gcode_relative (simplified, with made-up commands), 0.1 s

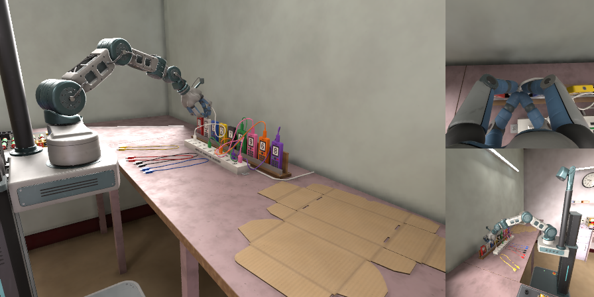R 698 318 146, 66 -5 -75, -56 -69 -46, 6, tips 0 -17 154, 16 0 154, 0 8 150, -8 0 150. Base. Camera -42 -921 416, 54 79 -30, 83 -56 1

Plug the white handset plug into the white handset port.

G91 G1 X-0.2 Y0.0 Z-2.6 A0.0 B0.2 C0.8 S0.0
